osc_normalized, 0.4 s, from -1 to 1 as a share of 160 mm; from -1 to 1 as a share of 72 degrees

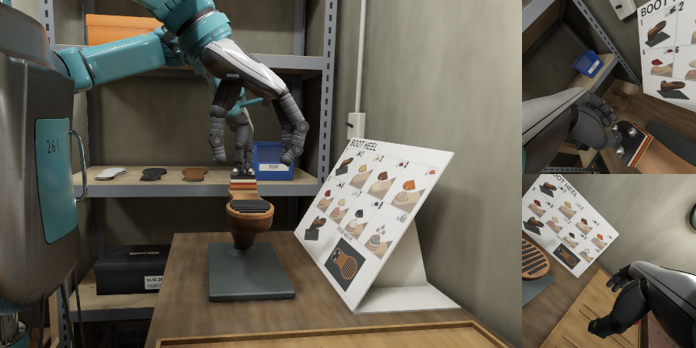R 415 -230 267, 0 0 -100, 100 -10 0, 69, tips 15 5 124, 21 89 126, 4 89 125. L 471 133 203, 0 0 -100, -38 -93 0, 19, tips 15 -30 124, 24 -64 126, 6 -64 126. Base. Camera 308 -702 314, 24 96 -15, 97 -24 2

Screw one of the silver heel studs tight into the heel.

[0.000, 0.000, 0.000, 0.000, 0.000, 0.000, -0.44, 0.000, 0.000, 0.000, 0.000, 0.000, 0.000, 0.000, 0.000, 0.000, 0.000, 0.004, -0.024, 0.004, -0.005, 0.228, 0.87, -0.005, -0.015, -0.005, -0.004, 0.069, 0.001, 0.000, 0.056, -0.001, 0.000, 0.000, 0.000]
